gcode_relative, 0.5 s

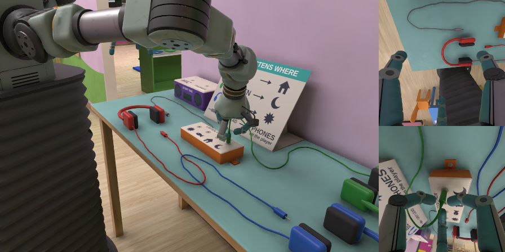R 371 -531 813, 28 19 -94, -56 83 0, 24, tips 0 -21 132, 16 11 132, -17 10 132. L 489 -63 996, 0 0 -100, 0 -100 0, 142, tips 0 82 147, 71 -41 147, -71 -41 147. Camera -374 -880 1196, 77 50 -40, 55 -84 0

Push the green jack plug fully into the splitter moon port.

T1 G91 G1 X0.3 Y-0.4 Z6.3 A0.0 B0.0 C0.0 S15.1
T1 M100 (thumb) 0.0 5.8 0.3
T1 M100 (index) -3.5 -3.6 -0.3
T1 M100 (middle) 3.1 -1.9 -0.1
T2 G91 G1 X0.0 Y-0.1 Z0.0
